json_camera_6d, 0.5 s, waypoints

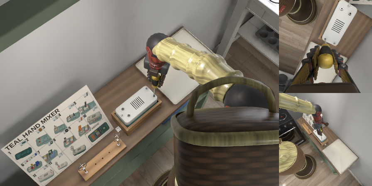R 68 -56 1272, 2 37 93, -94 -31 14, 30. Base. Camera 1439, -1 -41 -91
{"arm": {"position": [0.068, -0.056, 1.272], "rotation": [-0.337, 0.878, -0.339, -0.941, -0.309, 0.137], "gripper": 0.030}, "base": [0.000, 0.000, 0.000]}

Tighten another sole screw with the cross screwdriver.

{"arm": {"position": [0.070, -0.055, 1.271], "rotation": [-0.997, 0.079, 0.018, -0.065, -0.911, 0.408], "gripper": 0.021}, "base": [0.001, 0.000, 0.000]}
